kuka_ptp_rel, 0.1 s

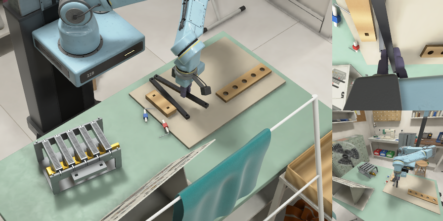R joints -52 69 -88 102 38 102 88, 564 56 82, 0 0 -100, -20 98 0, 13. Torso joints 517. Camera 1408 -803 1369, -48 45 -75, 66 75 3

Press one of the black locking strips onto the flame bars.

PTP_REL {A1 2.33, A2 -2.09, A3 0.98, A4 1.13, A5 -0.69, A6 -2.16, A7 -6.51}
GRIP(0.1)
SET_torso({t1 1.0})
